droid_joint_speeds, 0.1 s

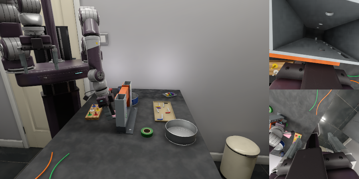R joints -16 1 5 125 0 49 16, 332 -112 369, 0 0 -100, 0 -100 0, 94. L joints -17 7 82 77 -59 16 124, 368 150 88, 17 20 -96, 76 -65 0, 41. Torso joints 807. Base. Camera 1036 -152 501, -78 53 -35, 57 83 -1

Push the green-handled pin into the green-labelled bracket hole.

[0.00, 0.00, 0.00, 0.01, 0.00, 0.00, 0.00, 0.00, -0.21, -0.31, 0.15, 0.05, -0.03, 0.22, 0.20, 0.57, 0.000, 0.000, 0.000, 0.00]
